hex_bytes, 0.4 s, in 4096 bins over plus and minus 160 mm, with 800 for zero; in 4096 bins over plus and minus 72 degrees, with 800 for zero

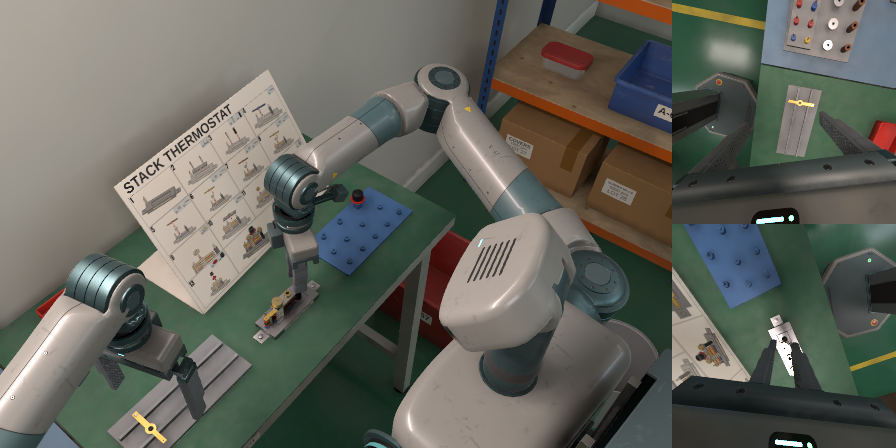R -81 953 722, -3 100 2, 32 3 -95, 28. L -271 855 438, 0 100 0, -94 0 35, 128. Base. Camera 1026, -1 74 67, 100 1 0

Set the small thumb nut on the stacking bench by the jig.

7FB7FB80B7D8817800C89800800800800800800000800800800
